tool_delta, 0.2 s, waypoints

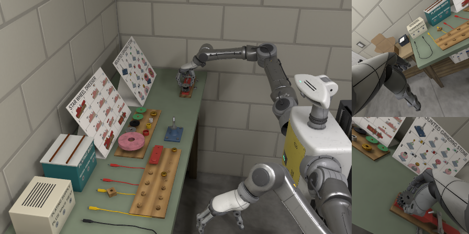R 54 1003 1951, -1 100 -1, -99 -1 16, 40, tips 14 22 134, 26 79 136, 8 78 135, -11 46 60. L 135 881 782, 0 100 0, 100 0 2, 104, tips 9 10 133, 25 -112 135, 7 -113 135, -11 -113 131. Base. Camera 1083, 0 53 85, 100 0 0

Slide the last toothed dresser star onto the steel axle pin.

R500500504500500500485t500512498i499493499m500496499r500499501 L500500500500500500500 B500500500
